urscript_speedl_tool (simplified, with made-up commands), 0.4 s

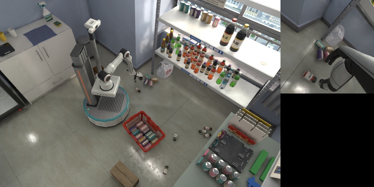R -21 2095 1775, 0 99 -14, 75 9 65, 75, tips 21 19 177, 33 115 178, 9 115 178, -14 57 93, -30 56 84. Base. Camera 2333, 0 81 59, 100 -1 0

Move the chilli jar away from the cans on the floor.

speedl(in_tool([-0.008, -0.001, 0.111, 0.03, 0.00, -0.05]), a=5)
rq_move(114)
set_thumb([0.000, 0.000, 0.000])
set_index([0.000, 0.000, 0.000])
set_middle([0.000, 0.000, 0.000])
set_ring([0.000, 0.000, 0.000])
set_little([0.000, 0.000, 0.000])
set_base([0.000, 0.000, 0.000])
